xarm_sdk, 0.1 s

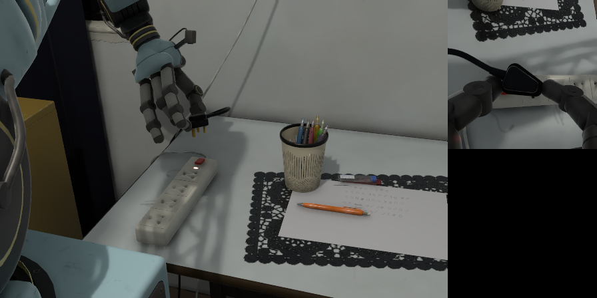R 793 131 139, -25 -59 -77, -97 10 24, 42, tips 0 -34 175, 30 94 176, 0 31 178, -30 94 176. Camera -111 -277 597, 82 31 -47, 33 -94 -4
arm.set_servo_cartesian([792.6, 130.6, 139.3, 162.4, -36.5, -85.1])
arm.set_gripper_position(232)
arm.move_thumb(0.0, -33.6, 175.5)
arm.move_index(30.3, 94.1, 175.9)
arm.move_middle(0.0, 31.2, 177.6)
arm.move_ring(-30.3, 94.1, 175.9)

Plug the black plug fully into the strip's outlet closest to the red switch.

arm.set_servo_cartesian([775.2, 149.2, 133.1, 163.6, -36.8, -94.3])
arm.set_gripper_position(149)
arm.move_thumb(0.0, -16.6, 171.2)
arm.move_middle(0.0, 5.0, 169.4)
arm.move_ring(-30.3, 94.2, 175.9)
